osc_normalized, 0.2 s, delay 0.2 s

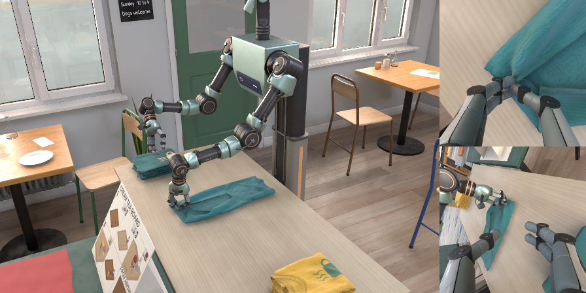R 558 -100 196, 1 73 -69, 47 -61 -64, 40, tips 0 -29 146, 12 28 147, -12 28 147. L 563 157 27, 0 -21 -98, -79 60 -13, 0, tips 0 3 142, 12 -5 145, -12 -6 145. Base. Camera 997 1612 1035, -36 -82 -43, -91 42 -4

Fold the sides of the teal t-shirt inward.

[0.000, 0.000, 0.000, 0.000, 0.000, 0.000, 0.36, 0.000, 0.000, 0.000, 0.000, 0.000, 0.000, 0.000, 0.000, 0.000, 0.000, 0.000, 0.000, 0.000, 0.000, 0.000, 0.77, 0.000, 0.021, 0.003, 0.000, -0.017, 0.003, 0.000, -0.013, 0.001, 0.000, 0.000, 0.000]
